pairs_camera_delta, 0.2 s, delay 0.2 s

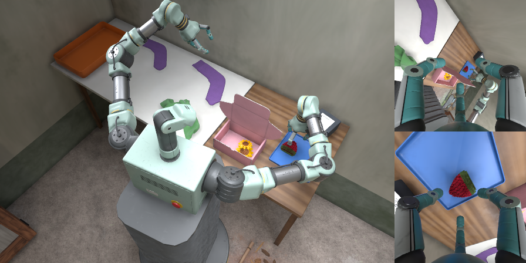R 474 26 1488, 3 58 82, -99 -12 12, 75, tips 0 -45 147, 39 23 146, -39 23 146. L 35 -397 1411, 62 38 69, 61 -78 -13, 66, tips 0 41 147, 35 -21 147, -35 -21 147. Base. Camera 1345, -2 -58 -81

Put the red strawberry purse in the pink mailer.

R: position x=-1 y=+37 z=+50 rotation rx=-0.1 ry=-1.5 rz=-2.0 grip=+1 thumb thumb_x=+0 thumb_y=-1 thumb_z=+0 index index_x=+1 index_y=+1 index_z=+0 middle middle_x=-1 middle_y=+1 middle_z=+0 | L: position x=+0 y=+0 z=+0 grip=+1 thumb thumb_x=+0 thumb_y=+0 thumb_z=+0 index index_x=+0 index_y=+0 index_z=+0 middle middle_x=+0 middle_y=+0 middle_z=+0 | base forward=+0 left=+0 turn_left=+0.0
